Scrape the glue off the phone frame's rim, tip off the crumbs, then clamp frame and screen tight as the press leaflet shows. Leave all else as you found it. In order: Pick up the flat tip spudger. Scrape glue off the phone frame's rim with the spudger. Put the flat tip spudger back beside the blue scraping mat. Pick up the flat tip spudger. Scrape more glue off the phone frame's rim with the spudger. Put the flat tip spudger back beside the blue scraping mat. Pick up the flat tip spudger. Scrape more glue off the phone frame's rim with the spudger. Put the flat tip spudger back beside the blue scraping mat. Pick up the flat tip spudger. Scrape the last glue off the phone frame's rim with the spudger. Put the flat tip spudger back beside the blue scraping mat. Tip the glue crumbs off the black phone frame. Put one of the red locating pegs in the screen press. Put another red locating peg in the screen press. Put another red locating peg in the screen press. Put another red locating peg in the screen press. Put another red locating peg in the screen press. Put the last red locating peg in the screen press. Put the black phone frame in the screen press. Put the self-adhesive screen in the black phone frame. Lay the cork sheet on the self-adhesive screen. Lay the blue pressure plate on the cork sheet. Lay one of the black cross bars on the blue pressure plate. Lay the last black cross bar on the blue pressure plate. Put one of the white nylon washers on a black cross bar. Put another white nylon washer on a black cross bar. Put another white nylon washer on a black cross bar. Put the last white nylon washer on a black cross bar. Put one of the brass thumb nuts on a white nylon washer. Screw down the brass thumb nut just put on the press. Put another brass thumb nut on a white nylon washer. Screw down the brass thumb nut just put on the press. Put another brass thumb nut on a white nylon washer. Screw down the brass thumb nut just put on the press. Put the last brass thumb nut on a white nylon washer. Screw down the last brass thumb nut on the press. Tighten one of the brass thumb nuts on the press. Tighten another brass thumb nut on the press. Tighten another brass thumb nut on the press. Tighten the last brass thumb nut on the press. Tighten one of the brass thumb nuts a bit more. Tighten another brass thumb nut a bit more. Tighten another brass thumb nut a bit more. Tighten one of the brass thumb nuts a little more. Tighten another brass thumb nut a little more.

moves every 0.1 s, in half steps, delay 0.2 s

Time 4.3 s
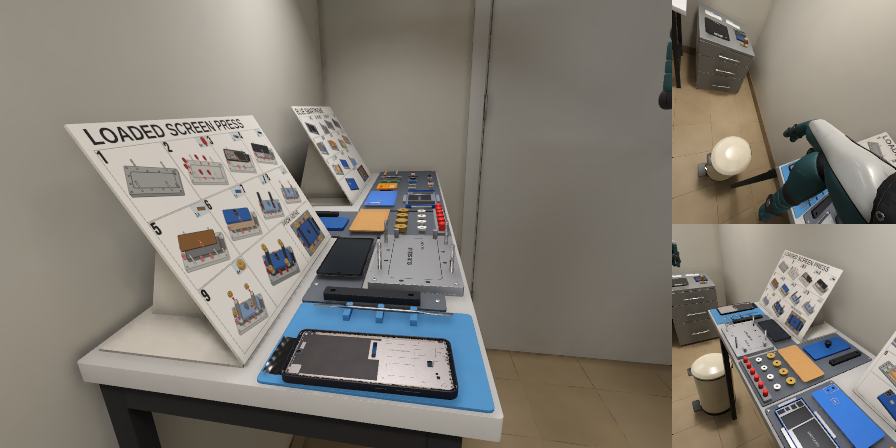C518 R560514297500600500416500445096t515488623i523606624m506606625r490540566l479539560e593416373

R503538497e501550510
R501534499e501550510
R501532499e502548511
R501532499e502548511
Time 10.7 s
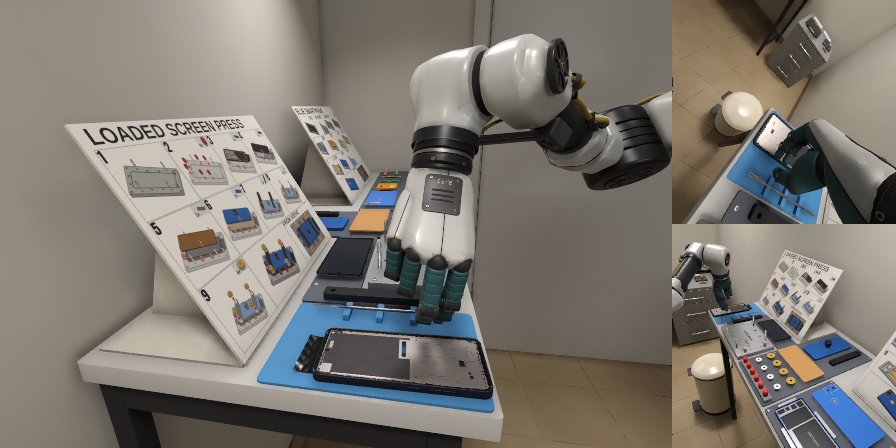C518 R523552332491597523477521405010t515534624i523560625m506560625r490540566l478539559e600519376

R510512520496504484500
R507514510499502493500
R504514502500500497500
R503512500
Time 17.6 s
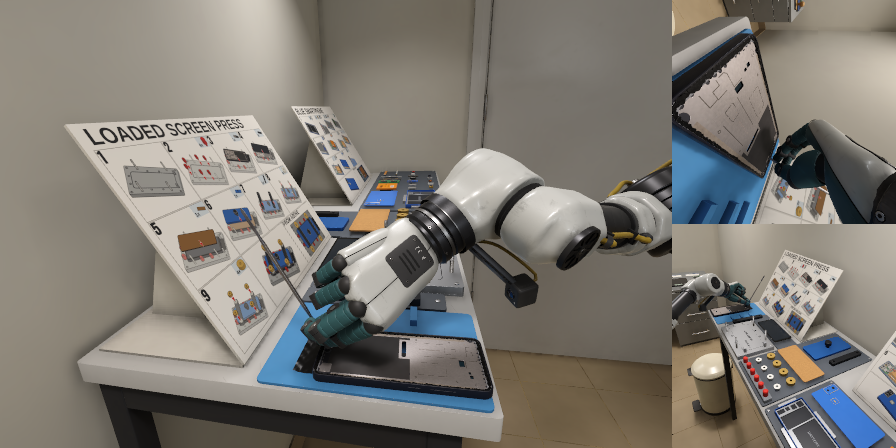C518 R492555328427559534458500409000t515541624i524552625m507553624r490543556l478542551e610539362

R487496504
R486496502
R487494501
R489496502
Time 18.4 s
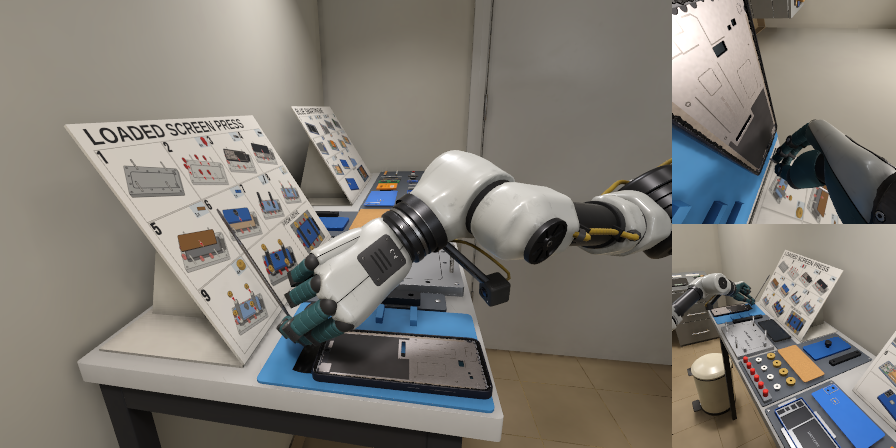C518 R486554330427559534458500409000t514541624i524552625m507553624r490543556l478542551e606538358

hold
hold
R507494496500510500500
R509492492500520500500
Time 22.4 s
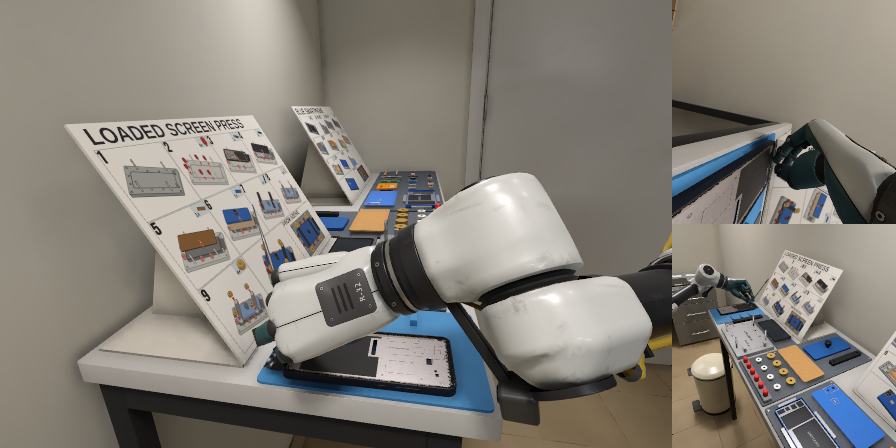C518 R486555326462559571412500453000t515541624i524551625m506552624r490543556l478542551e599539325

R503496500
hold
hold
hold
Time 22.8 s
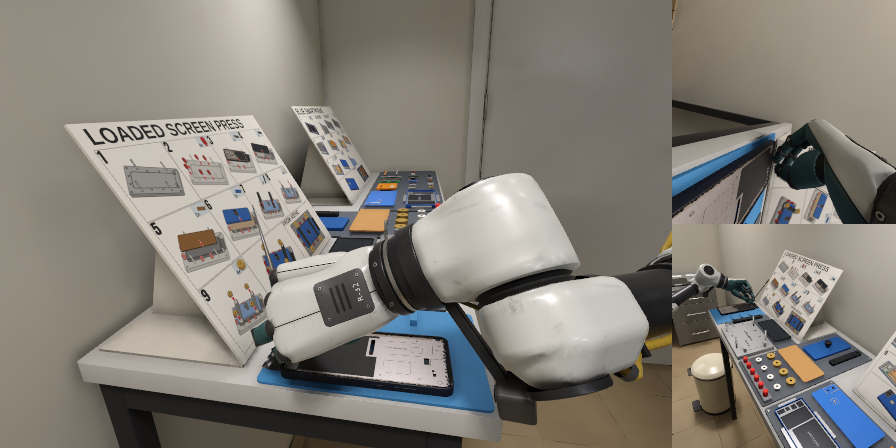C518 R486555326462559571412500453000t515541624i524552625m506552624r490543556l478542551e599539325

hold
R504488502500492500500
R504480504500482500500
R505482506501472501500
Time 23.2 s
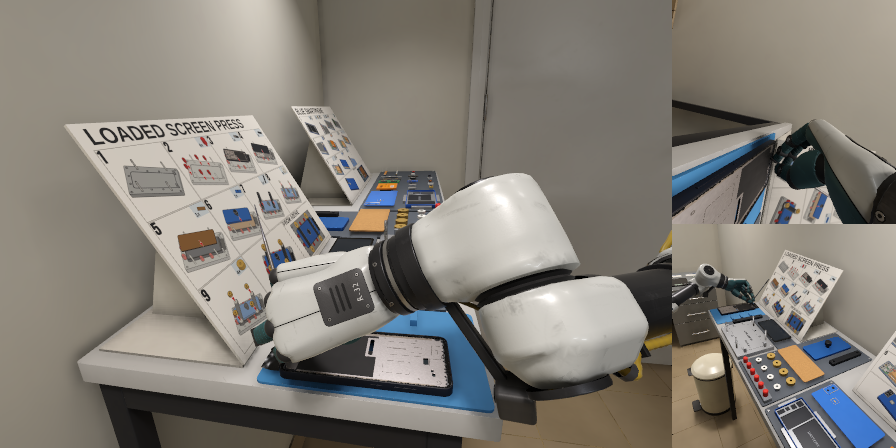C518 R486555326461559571412500452000t515541624i524552625m506552624r490543556l478542551e599539325

R507490507500466500500
R508496509500464500500
R505494509500462500500
R505496509500462500500
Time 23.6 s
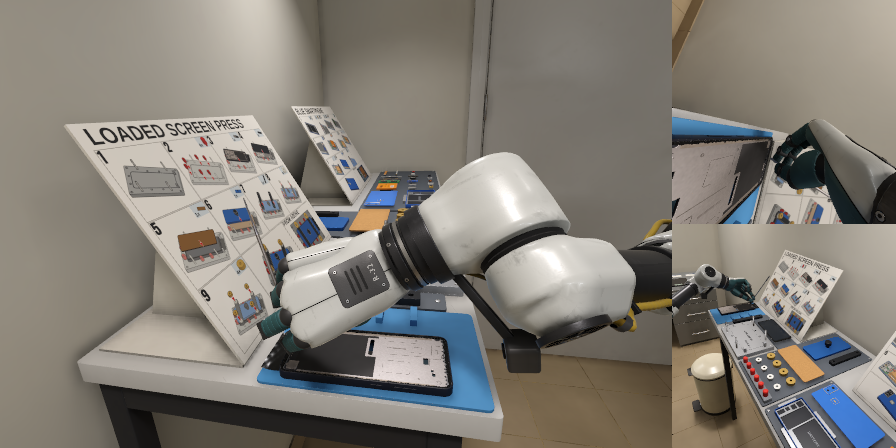C518 R486553327448559562424500435000t515541624i524552625m506552624r490543556l478542551e602541334

R505496509500462500500
R507496507500464500500
R505496509500464500500t502515495i498493498m500491495
R505496509497462500500
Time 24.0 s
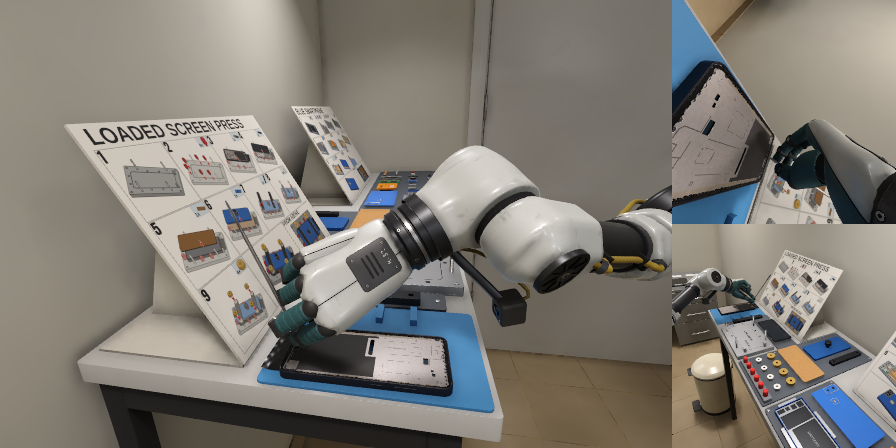C518 R486553328433558546444501417000t515541624i524552625m506552624r490543556l478542551e604541347

R505496509497462500500
R507496510500462500500
R505496509500464500500
R505494509499464499500
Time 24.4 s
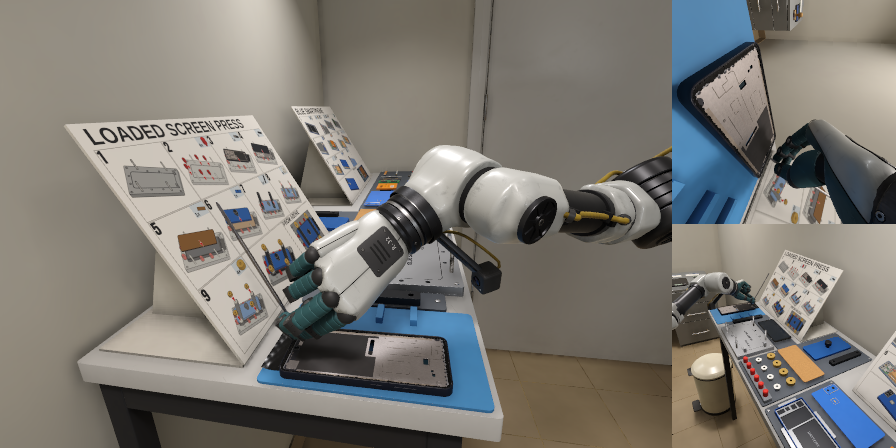C518 R486553329423558526468500405000t515541625i524553626m507552624r490543556l478542551e605536361

R504496507499468499500
R503496506500474500500
R503496503500482500500
R504496502499488499500
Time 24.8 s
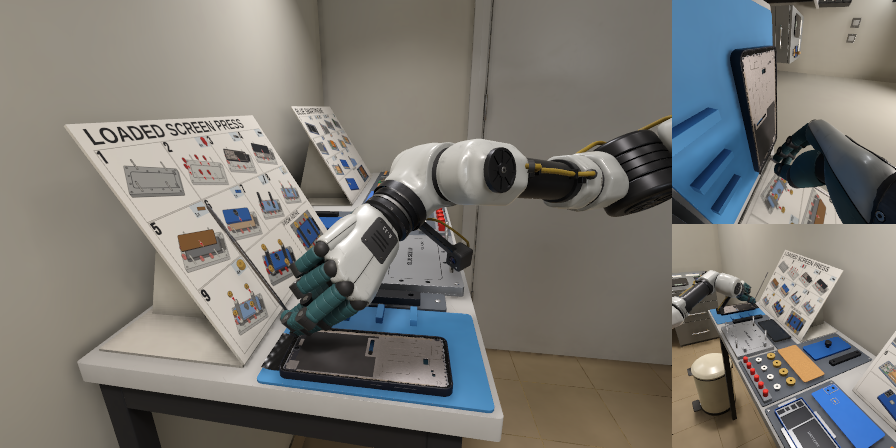C518 R486553331419559507492500400000t515541625i524552626m507552624r490543556l478542551e603528371

R504494502499490499500
R504494502500492500500
hold
R504496499500498500500
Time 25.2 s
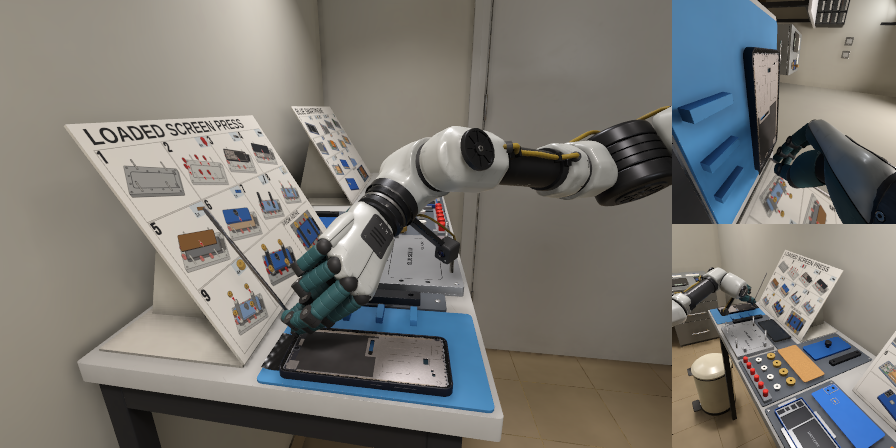C518 R486553331419559499501500400000t515541625i524552626m507552624r490543556l478542551e602524373

hold
hold
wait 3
R500500500
R499504501
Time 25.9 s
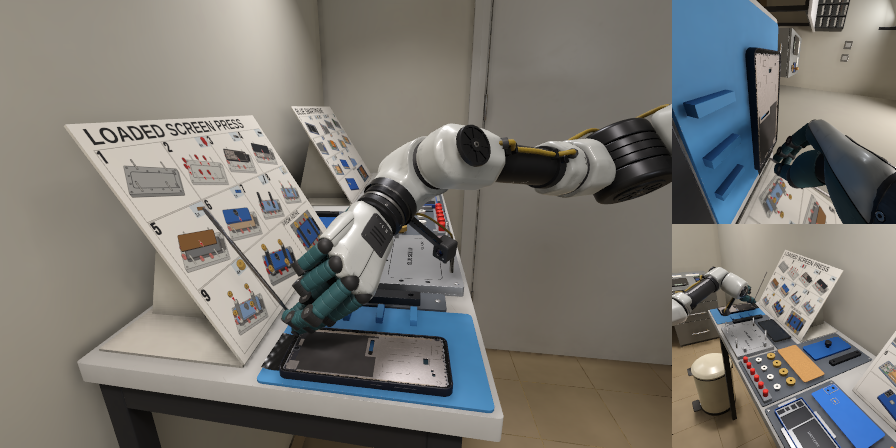C518 R486553331419559498503500400000t515541625i524552626m507552624r490543556l478542551e601524373

R497504503
R497502503
R497500503
R496500504
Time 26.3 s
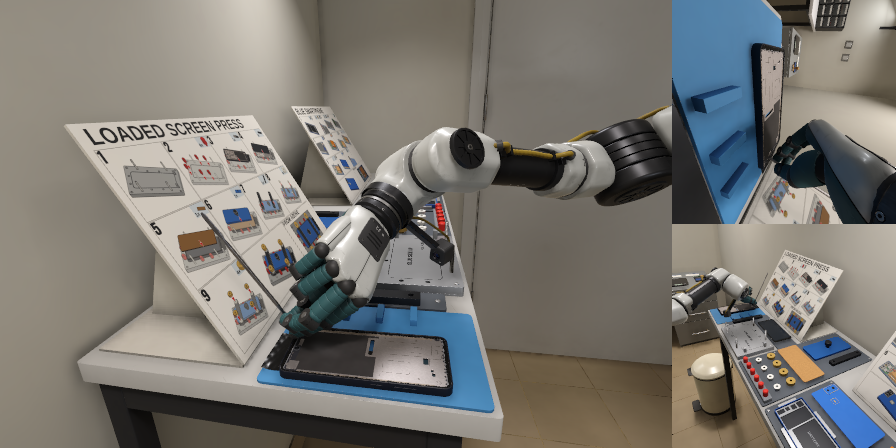C518 R485554332419559498503500400000t515541625i524552626m507552624r490543556l478542551e601524372

R498500507
R501500507
R503500506
hold
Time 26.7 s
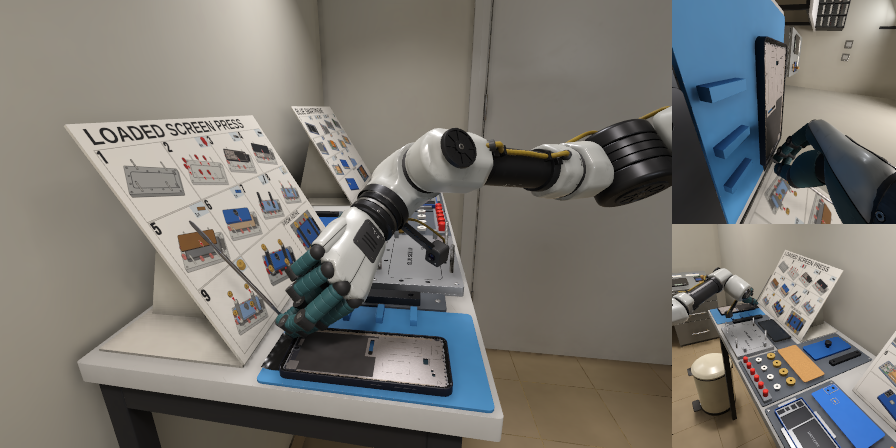C518 R484555332419559498503500400000t515541625i524553626m507552624r490543556l478542551e600524371

hold
hold
hold
hold
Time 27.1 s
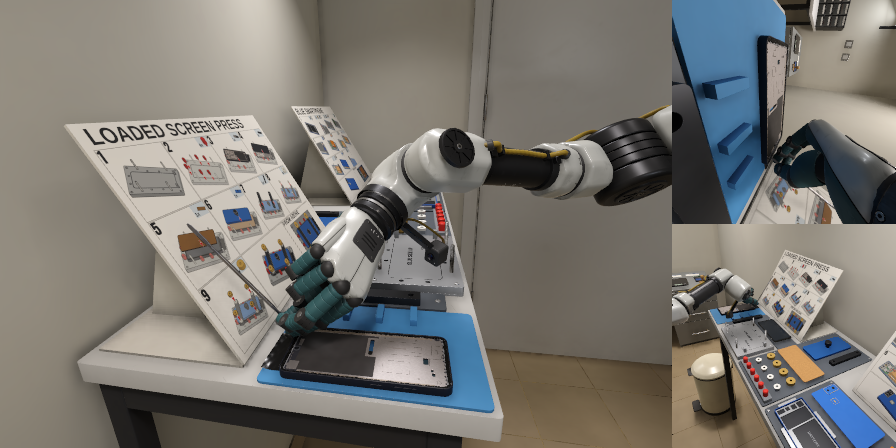C518 R484555333419559498503500400000t515541625i524553626m507552624r490543556l478542551e600524371

hold
R505500506
R507500510
R508500514
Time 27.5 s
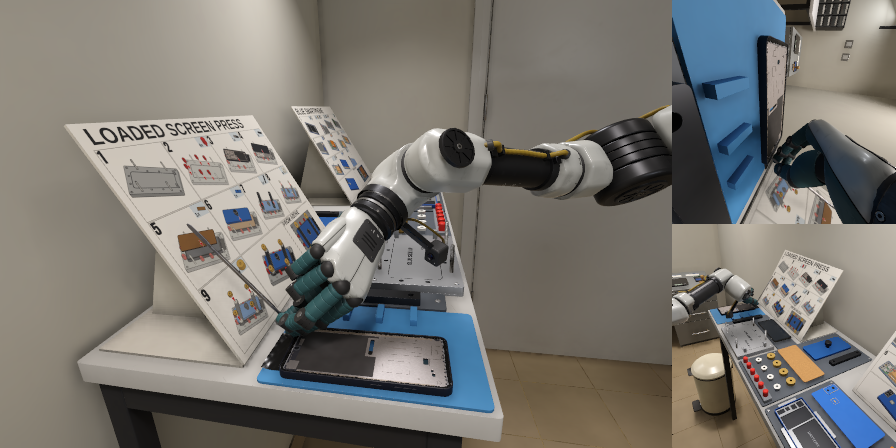C518 R484555333419559498503500400000t515541625i524553626m507552624r490543556l478542551e600524371

R507500513
R507500510
R508500509
R510500507500502500500
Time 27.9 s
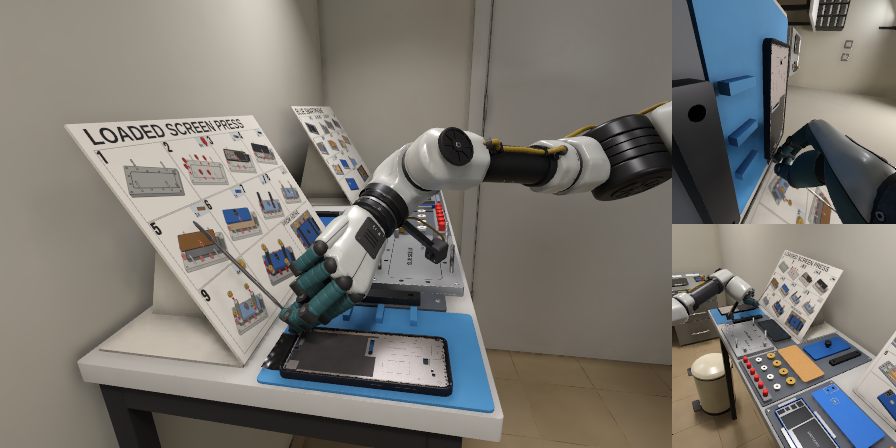C518 R485555335419559498503500400000t515541625i524553626m507552624r490543556l478542551e601523373

R510500505500504500500
R510500505501506499500
R510500502501508499500
R506494495
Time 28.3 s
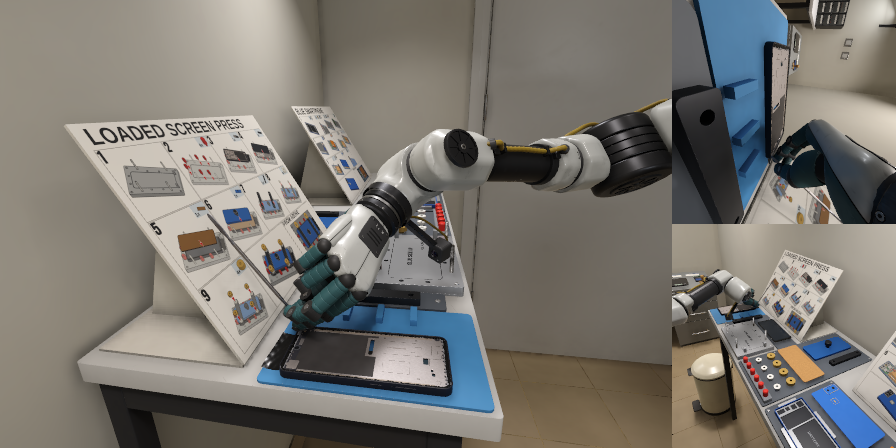C518 R486555336419558499501499400000t515541625i524554626m507551624r490543556l478542551e602522375

R505486487i498491496m498493497
R503486489500502500500
hold
hold
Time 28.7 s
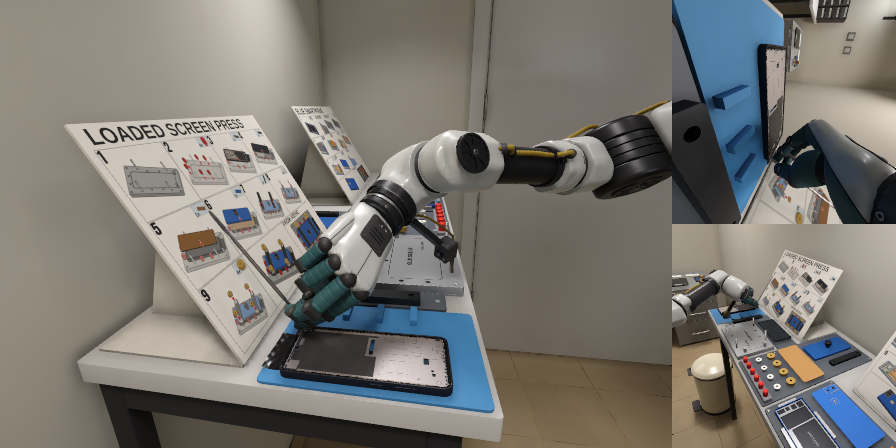C518 R487554335419559502498500400000t515541625i524553626m506552624r490543556l478542551e603523376

Rm500494496
hold
R503496497501506501500
R503496494500516500500
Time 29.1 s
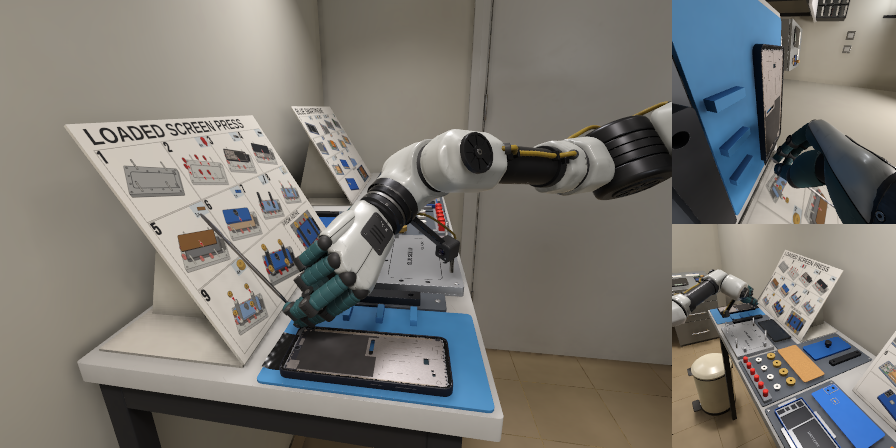C518 R487554335419559502497500400000t515541625i524553625m505552624r490543556l478542551e603523375

R505494493500526500500
R503494492500534500500
R503494492501536501500
R502494493501536501500
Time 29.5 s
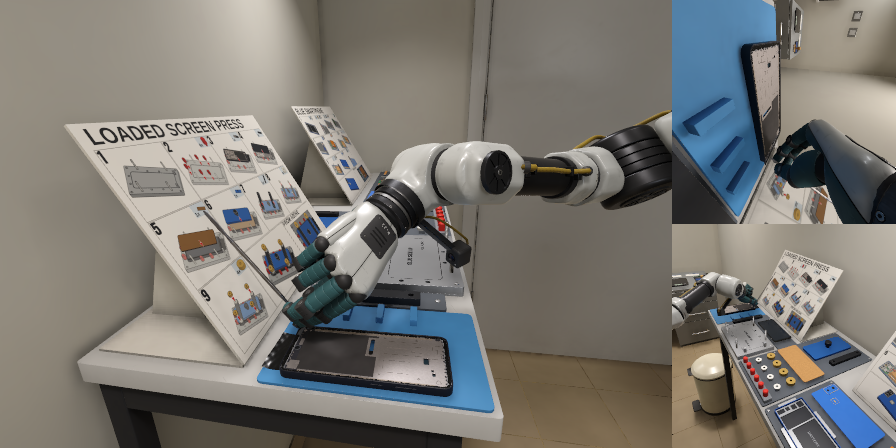C518 R487553335420559513484500401000t515541625i524552625m505552624r490543556l478542551e604526374

R502494496501530501500
R502496496499522501500
R501494499501512501500
R501496499501508501500
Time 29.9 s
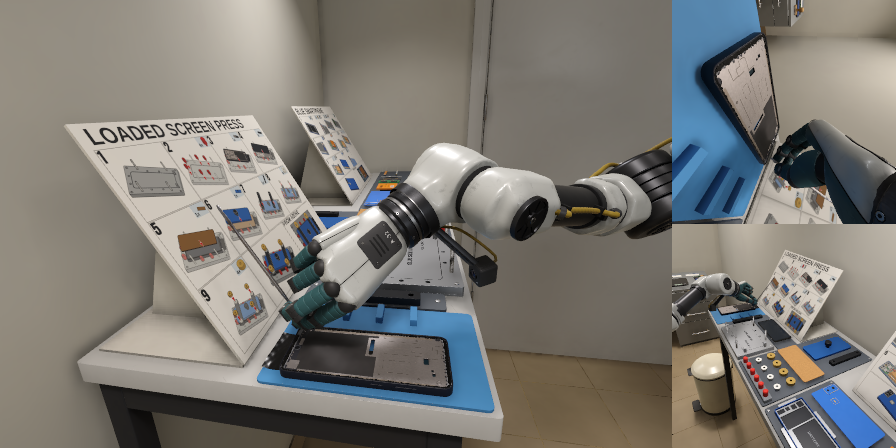C518 R487553334426559531461500408000t515541625i524552625m505552624r490543556l478542551e606534365

hold
hold
hold
hold
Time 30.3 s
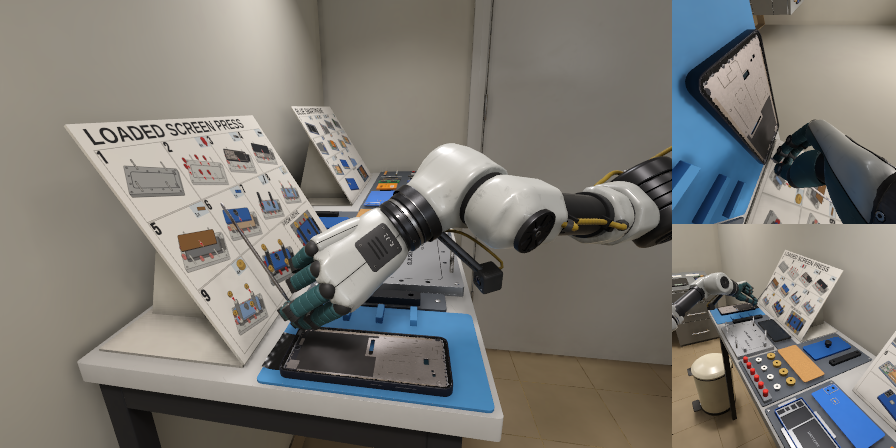C518 R486553334427559535457500410000t515541625i524552625m505552624r490543556l478542551e606536362

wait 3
R507498505
R508502509
R508502509
R505500506t501515494i499493497
R504498504
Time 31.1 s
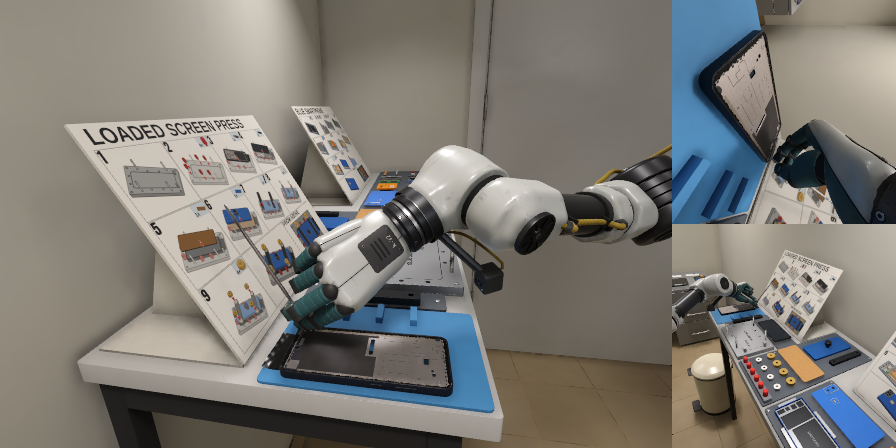C518 R487554335427558535457500410000t515541625i524552625m505552624r490543556l478542551e607536364

R504500504
R507500505
R508502503
hold
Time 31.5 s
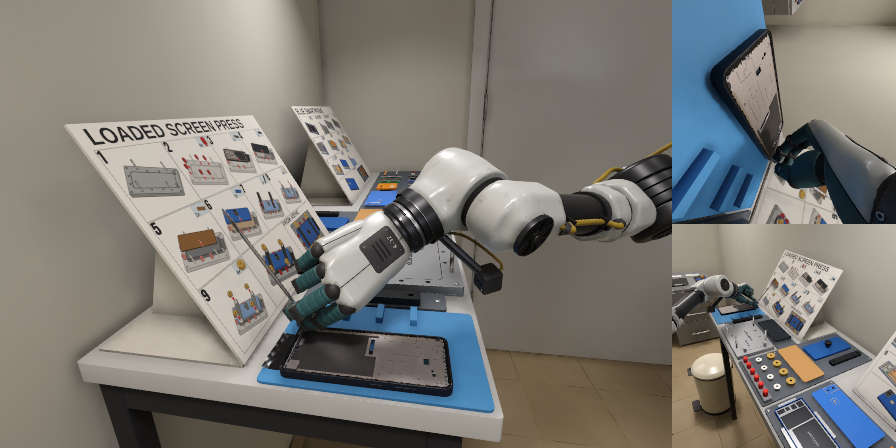C518 R488555336427558535457500410000t514541624i525552625m505553624r490543556l478542551e607536365

R506500500
hold
hold
hold
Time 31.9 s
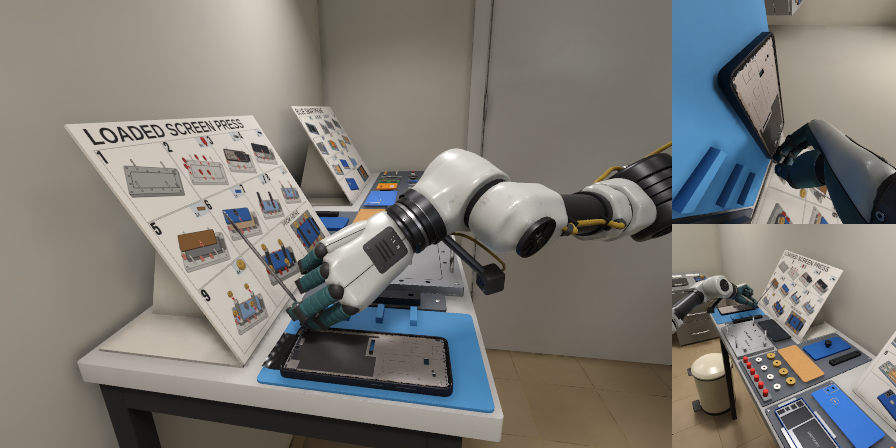C518 R488555337427558535457500410000t514541624i525552625m505553624r490543556l478542551e608535366

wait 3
R513500499
R523500495
R533500494
R537500493t503515495i498494498m500492496
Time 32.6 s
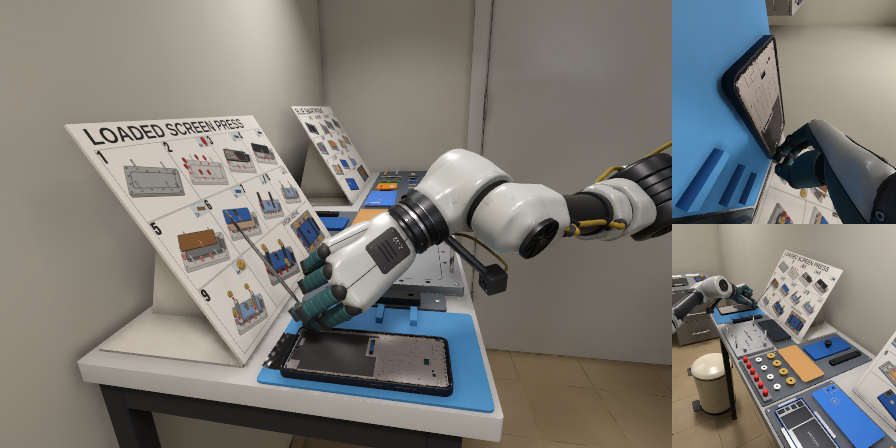C518 R490555337427558535457500410000t514541624i525552625m505553624r490543556l478542551e608535367

R539498492
R540498490
R540498490
R539500492
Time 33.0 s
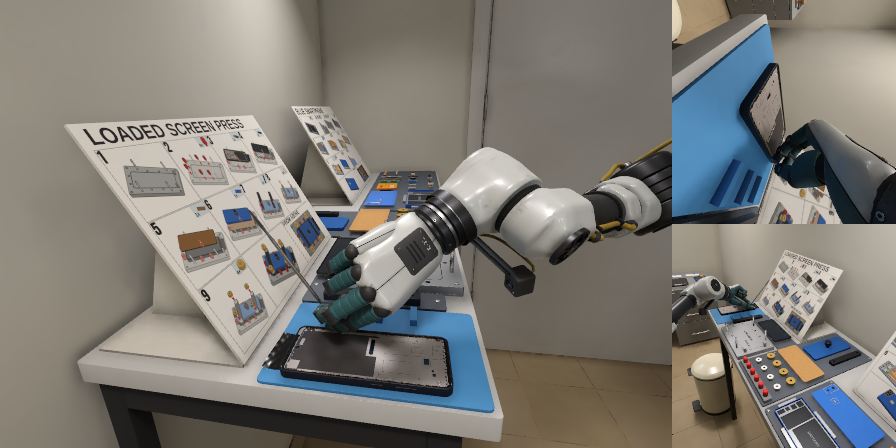C518 R497555335427558535457500410000t515541625i524552625m506553624r490543556l478542551e613536371

R539498492
R539498492
R540498490
R539498492499500499500
